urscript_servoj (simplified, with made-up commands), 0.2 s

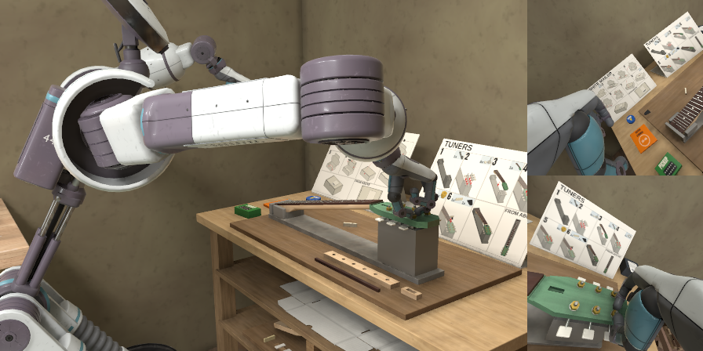R joints 136 59 -117 120 50 -64 83, 726 -250 169, 7 -1 -100, 99 -14 7, 0, tips 21 44 133, 29 72 136, 9 55 79. L joints 115 97 -67 121 85 -73 26, 561 517 351, 1 0 -100, -100 0 -1, 42, tips 22 -16 147, 21 -101 148, 9 -55 93. Torso joints 423. Base. Camera -19 -1274 566, 33 92 -23, 94 -35 -4
right: servoj([2.3688, 1.0210, -2.0345, 2.0984, 0.8685, -1.1222, 1.4458])
right: rq_move(255)
right: set_thumb([0.021, 0.044, 0.133])
right: set_index([0.029, 0.072, 0.136])
right: set_middle([0.009, 0.055, 0.079])
left: servoj([2.0085, 1.6932, -1.1680, 2.1150, 1.4821, -1.2713, 0.4545])
left: rq_move(166)
left: set_thumb([0.022, -0.016, 0.147])
left: set_index([0.021, -0.101, 0.148])
left: set_middle([0.009, -0.055, 0.093])
set_torso([0.423])
set_base([0.000, 0.000, 0.0000])

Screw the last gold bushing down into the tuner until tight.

right: servoj([2.3522, 0.9745, -2.0153, 2.0995, 0.8633, -1.2770, 1.6189])
right: set_thumb([0.027, 0.059, 0.125])
right: set_index([0.030, 0.056, 0.127])
left: servoj([2.0096, 1.6934, -1.1667, 2.1159, 1.4830, -1.2728, 0.4551])
left: set_thumb([0.021, -0.016, 0.147])
left: set_middle([0.009, -0.055, 0.092])
set_base([0.000, 0.000, -0.0007])
